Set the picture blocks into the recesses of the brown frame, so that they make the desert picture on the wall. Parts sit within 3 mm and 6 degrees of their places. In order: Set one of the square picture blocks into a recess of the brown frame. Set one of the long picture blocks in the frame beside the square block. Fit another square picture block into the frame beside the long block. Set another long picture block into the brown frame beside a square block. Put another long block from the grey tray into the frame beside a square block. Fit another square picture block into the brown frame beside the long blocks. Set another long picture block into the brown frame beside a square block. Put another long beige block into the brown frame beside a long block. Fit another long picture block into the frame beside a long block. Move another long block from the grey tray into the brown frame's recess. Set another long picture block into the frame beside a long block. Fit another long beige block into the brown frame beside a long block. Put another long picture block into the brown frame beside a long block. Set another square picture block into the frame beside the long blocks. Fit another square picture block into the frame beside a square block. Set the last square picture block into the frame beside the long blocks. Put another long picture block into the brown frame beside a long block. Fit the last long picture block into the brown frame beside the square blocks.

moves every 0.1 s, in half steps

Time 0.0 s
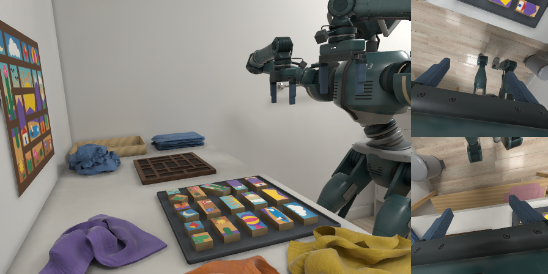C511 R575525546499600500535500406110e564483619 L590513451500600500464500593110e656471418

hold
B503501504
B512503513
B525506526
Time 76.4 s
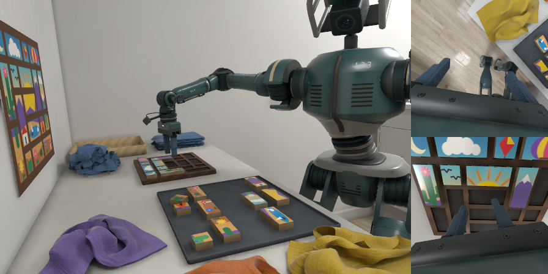C511 R465568537499600499443500582047e522499586 L605513373500600500426500567110e677476379

R563502405500464500500
R562500408499464498500
R562500408499464498500
R561500406500466500500
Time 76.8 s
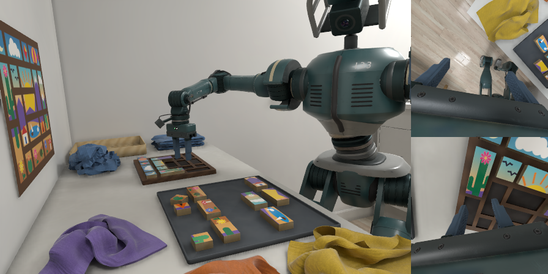C511 R476569520499600499426500567047e517502582 L605513373500600500426500567110e677476379

R561500406500466500500
R562500408499466498500
R562500408499464498500
R561500406500464500500
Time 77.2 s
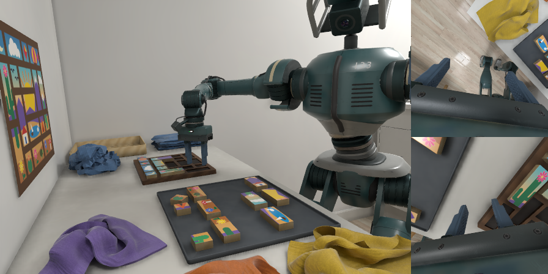C511 R490569500500600499411500546047e508508573 L605513373500600500426500567110e677476379

R559500407500466500500
R561500409500466500500e451532417
R561500406500464500500
R561500406500464500500
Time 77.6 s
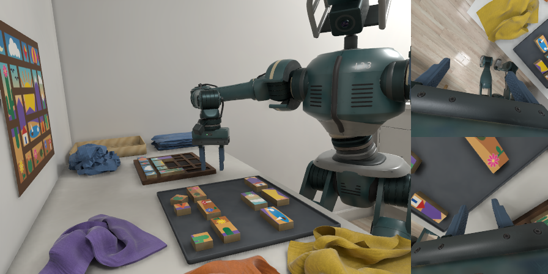C511 R504569477499600500402499518047e497515555 L605513373500600500426500567110e677477379

R562500408499466498500
R562500408499466498500
R561504406500464500500
R561510406500464500500
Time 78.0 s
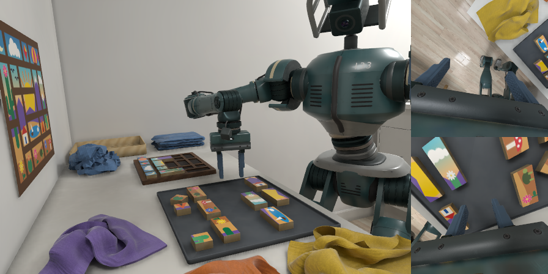C511 R515569460500600500400500495047e492522531 L605513373500600500426500567110e677477379

R557516411498468501500
R551520423498470501500
R541522440499476498500
R527520462499486498500
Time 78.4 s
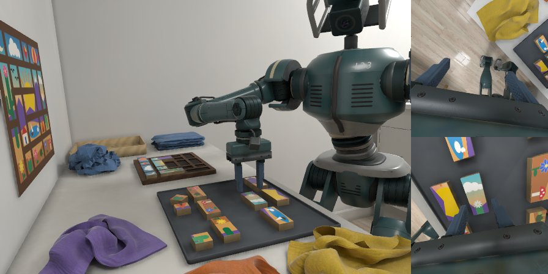C511 R526573443499600500404499474047e494526511 L605513373500600500426500567110e677477379

R515516480500492500500
hold
R500502497
hold
